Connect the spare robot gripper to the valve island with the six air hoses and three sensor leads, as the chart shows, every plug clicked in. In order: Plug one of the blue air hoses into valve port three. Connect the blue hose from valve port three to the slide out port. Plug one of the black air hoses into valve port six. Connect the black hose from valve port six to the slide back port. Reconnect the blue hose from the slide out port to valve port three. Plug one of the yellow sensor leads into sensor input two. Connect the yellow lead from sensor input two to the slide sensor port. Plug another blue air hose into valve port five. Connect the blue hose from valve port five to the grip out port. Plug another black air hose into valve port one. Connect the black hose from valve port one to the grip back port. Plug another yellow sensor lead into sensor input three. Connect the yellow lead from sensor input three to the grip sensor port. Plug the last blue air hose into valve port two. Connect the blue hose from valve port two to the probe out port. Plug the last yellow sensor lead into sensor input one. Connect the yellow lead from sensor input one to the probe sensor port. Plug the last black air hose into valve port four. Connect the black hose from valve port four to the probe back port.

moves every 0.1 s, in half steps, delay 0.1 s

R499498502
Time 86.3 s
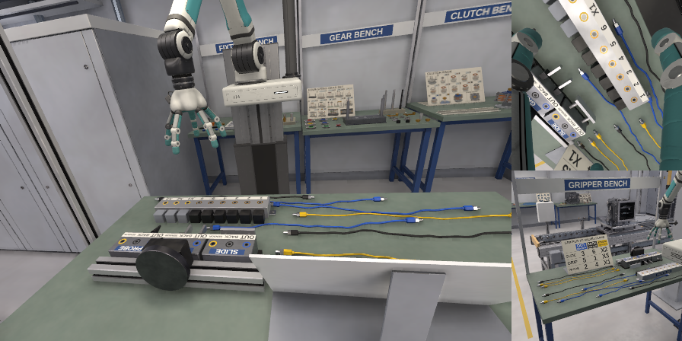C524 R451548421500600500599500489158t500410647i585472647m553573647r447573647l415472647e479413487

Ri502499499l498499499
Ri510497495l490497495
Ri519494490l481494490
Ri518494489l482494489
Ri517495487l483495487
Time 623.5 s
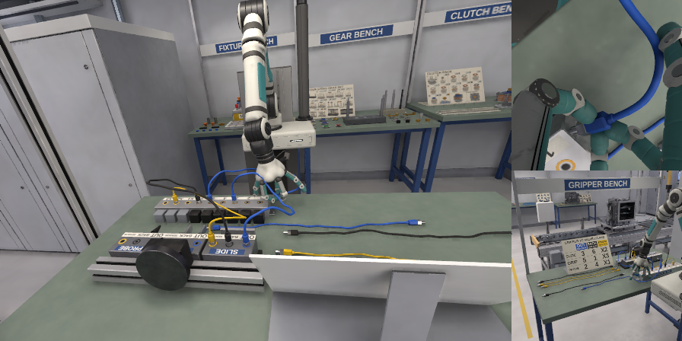C524 R510609424519598497483500401011t500486632i590470645m508512631r495511631l411471645e504464484

R487484498498500496500
R484482498498500496500
R483484500498500496500
R483486500499500494500
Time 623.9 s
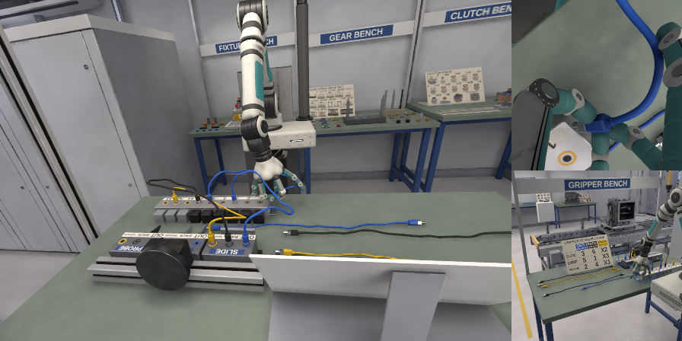C524 R508606424522597496483500401011t500486632i590470645m508512631r496512631l411471645e503463486

R481488498
hold
R490498500498500499500
hold
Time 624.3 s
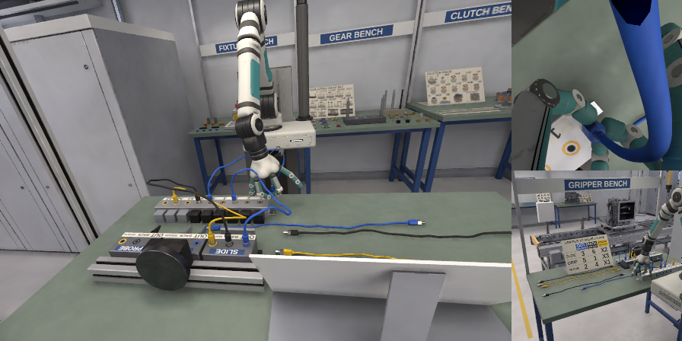C524 R506605423524597496483500401008t500487631i589470645m507507629r496512631l411471645e502463487

hold
hold
hold
hold
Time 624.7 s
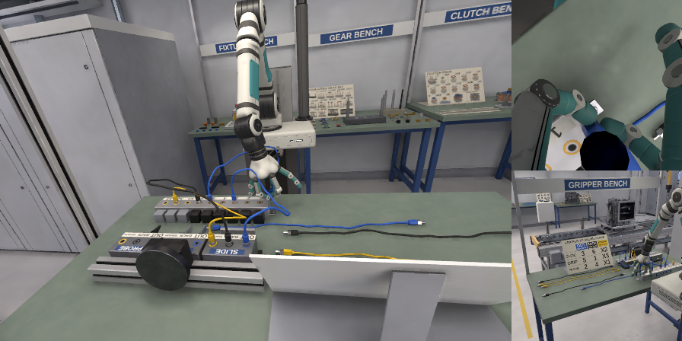C524 R506605423524597496483500401008t500487631i589470645m507507629r496512631l411471645e502463486

hold
hold
hold
Rt500507496i499501500m497499499r501493497
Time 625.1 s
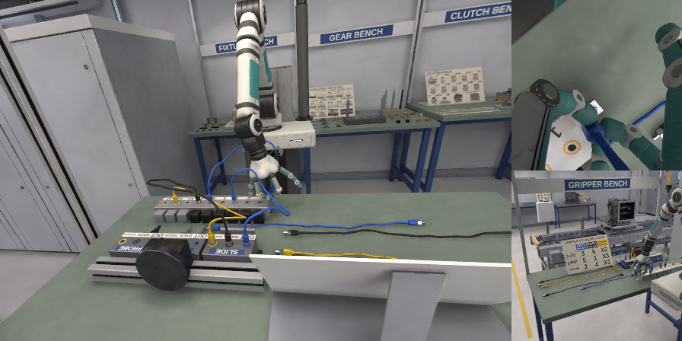C524 R506605423524597496483500401008t500487631i589470645m507507629r496512631l411471645e502463486

hold
hold
R504498505t500507494i501500500m497498497r501492495
R511498508499500502500t500508494m496496497r502491495
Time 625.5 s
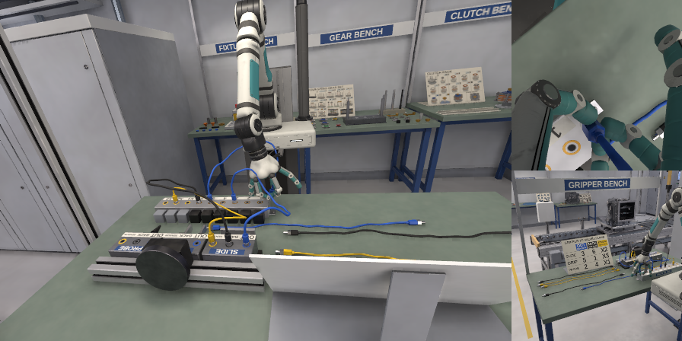C524 R507605424524597496483500401009t500487632i588471645m507508630r495513632l411471645e502463487

R526502512500500507500m496497497
R538510519503500512500
R548522523506500522500
R549528525504500528500
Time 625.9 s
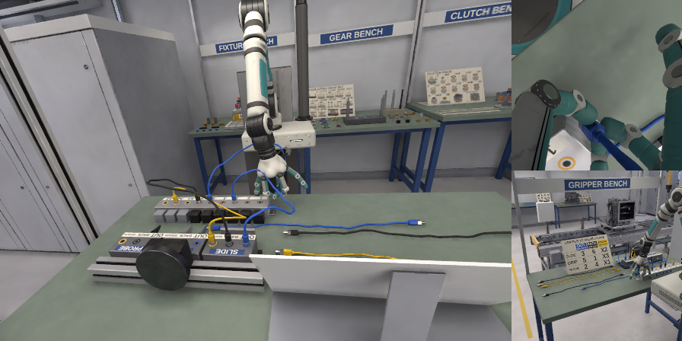C524 R514608427514599498483500401009t500487632i589471645m507508630r495512632l411471645e507462487

R541530519503500525500
R526530515502500517500
R511522508501500508500
R502514504t500507495r502492496
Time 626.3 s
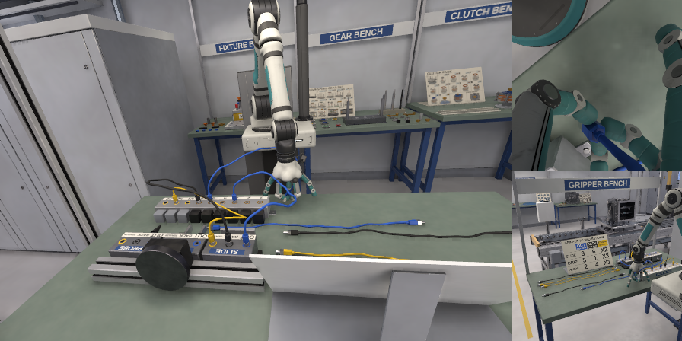C524 R520614430500600500483500401008t500487632i589471645m507508630r495512632l411471645e513464483

R500506503t500504497i506498497m499500499r500495497l494498497
R502504501t500498499i513496492m502504501r497499499l484495490
R504504501t500494500i517494489m504507502r495503500l484495490
R507508500t500494501i516495489m504507502r495503501l487496491
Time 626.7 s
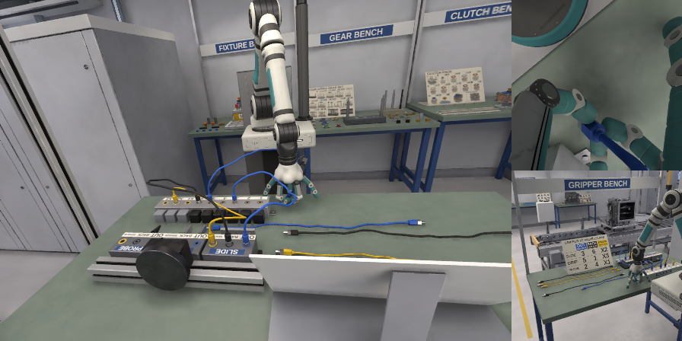C524 R521616430500600500483500401017t500483632i603466637m509512631r491514632l396466637e514465481

R508510499i512496491r495503502l489497491
R508512499i507498494r497502501
R507514500r499500500
R506512499
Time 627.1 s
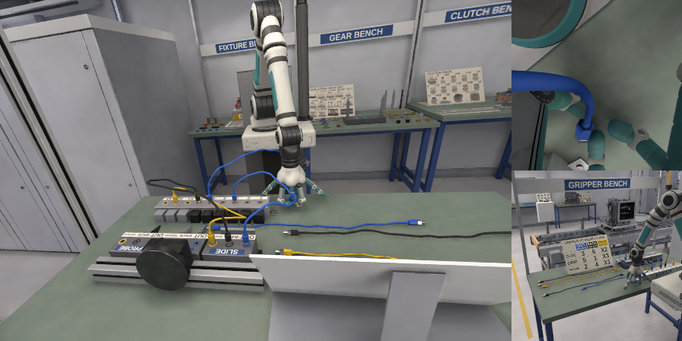C524 R523619429500600500483500401024t500480633i612464630m511516633r488516633l388464630e515467478

R503508500t500501499
Rr501500500
hold
hold
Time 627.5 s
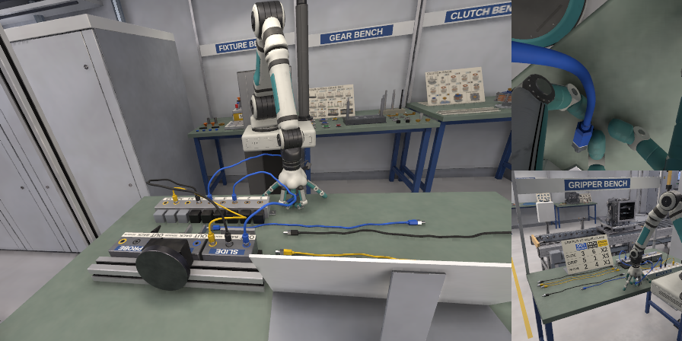C524 R523620429500600500483500401023t500481632i613463629m512516633r489516633l387464629e516468477

hold
hold
R499494502t500497500m502502500r498502500
R499490502t500493500m504505500r496505500
R498488503t500491500m505508500r494507500
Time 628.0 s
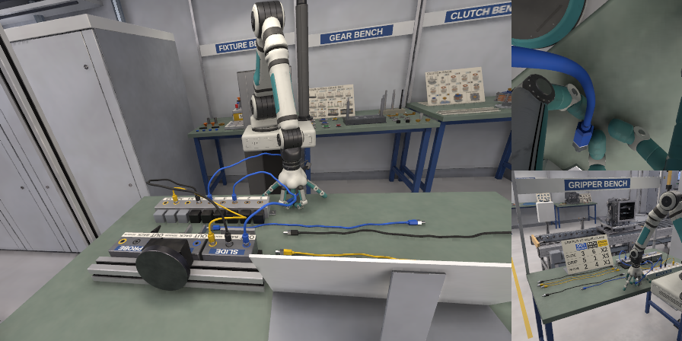C524 R523619429500600500483500401026t500479632i613463629m512517632r488517633l387464629e515467478

R498484503t500499500m500501500r499501500
R499474502t500499500m501501500r499501500
R502464501500496500500t500499500m501501500r499501500
R506460505500484500500t500494500m504505500r496505500
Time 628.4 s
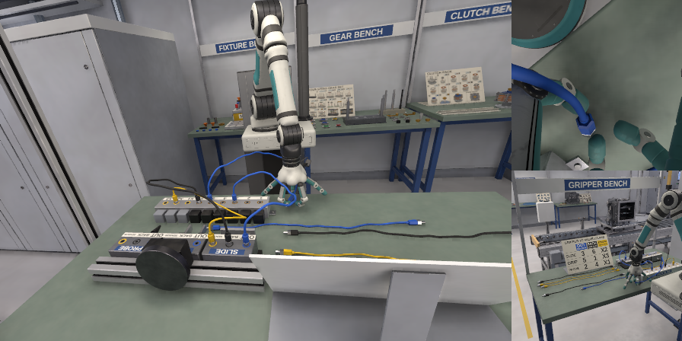C524 R524614429500600500484500401036t500474633i613463629m515521632r485521633l387464629e515465482

R512460504500470500500t500498500m501501500r499501500
R518464506500456500500t500497500m502503500r498503500
R522470507500450500500t500495503m503504503r497504503
R518476506500458500500t500492507m505507507r495507507
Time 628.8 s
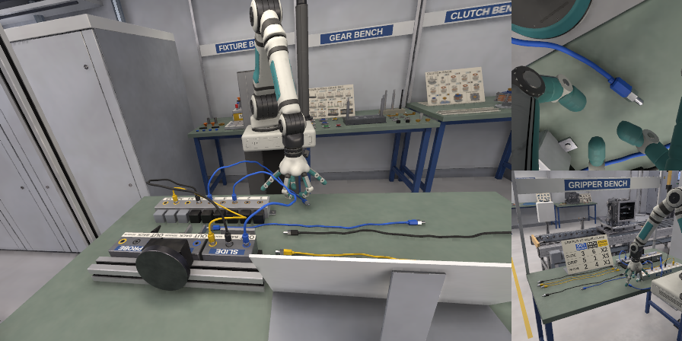C524 R527607430500600500509500400044t500470633i613464629m517524633r483524633l387464629e515462489

R511484506500472500500t500493508m505507508r495507508
R503492502500486500500t500496505
Rt500498502
hold
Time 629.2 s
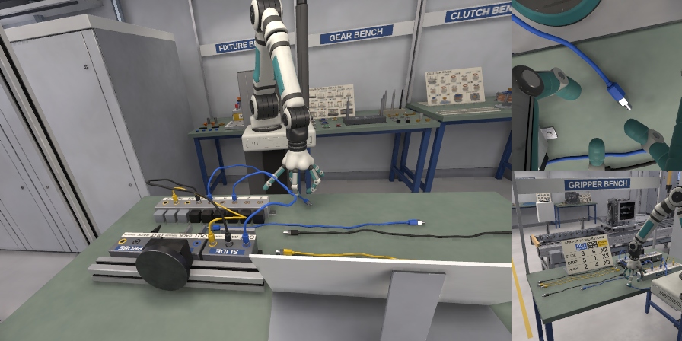C524 R529605430500600500527500404062t500462641i613463629m523531641r477532641l387464629e515461491

R499498502
hold
hold
R502500501501486498500t500501498m499499499r501499499
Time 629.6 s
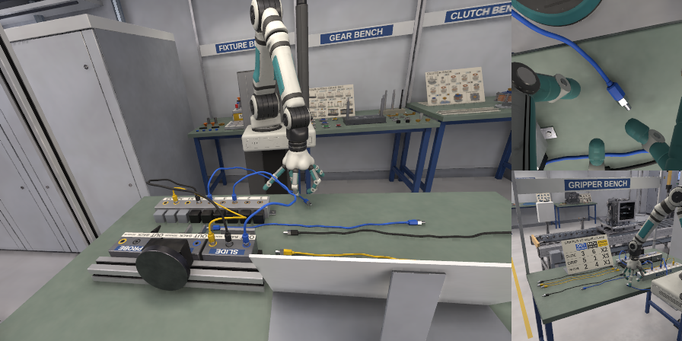C524 R529605430500600500527500404063t500461641i613463629m523532641r477532641l387464629e515461491

R507500500501468498500t500505494m497496495r503496495
R510500500500448500500t500505493m497496494r503496494
R513500500500432500500m497497494r503496494
R516500499500426500500t500502498m498497496r502497496
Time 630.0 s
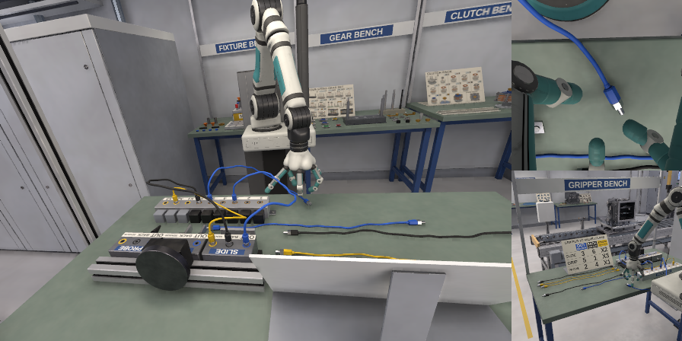C524 R531605430500600500553500415053t500466635i613464629m520528636r480528636l387464629e516462490

R516500499498426499500t500502498m497496497r503496497
R513502500498426499500m497496499
R513504500500426500500t500502499r502497499
R510510497500426500500t500503500m498497500r502496500
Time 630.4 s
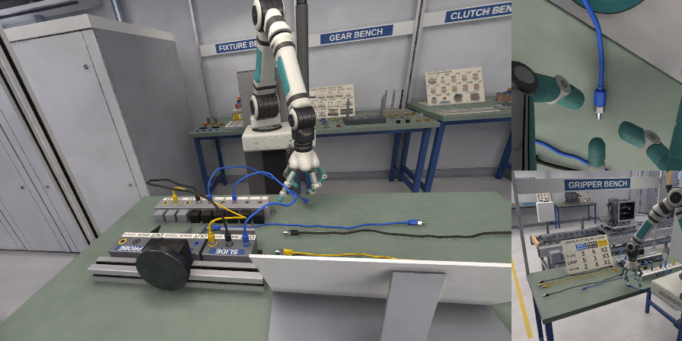C524 R535606429500600500593500463044t500468632i613464629m517523633r483524632l387464629e518462489

R504520498500426500500t500503500m498497500r503496500
R500526497500428500500t500503500m498497500
R497530498500432500500
R498538499498450499500t500504500
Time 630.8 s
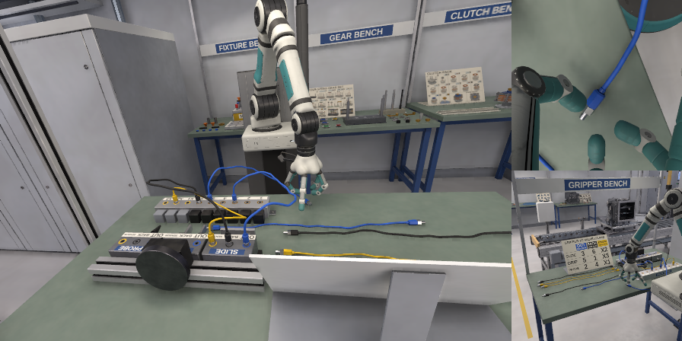C524 R536610428500600501600500510036t500472632i613464629m515520633r485520632l387464629e520465484

R497542500498472499500t500502499i499500501m499498499r501499499l501500501
R497534500500488500500t500501500i501500500m500499500r500500501l500499500
R499524502t500501500m500499500r500499500
R498512503m500501500r500500501
